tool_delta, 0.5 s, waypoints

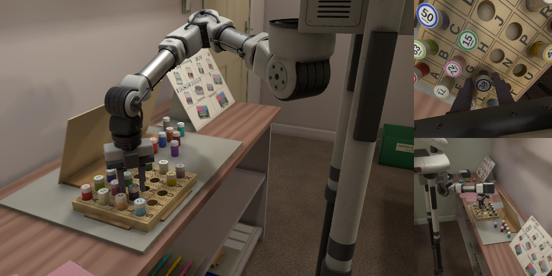R -190 459 760, 0 100 1, 94 0 34, 36. Base. Camera 525, 0 39 92, 100 1 0

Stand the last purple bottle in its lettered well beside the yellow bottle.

R521514465 B500500500
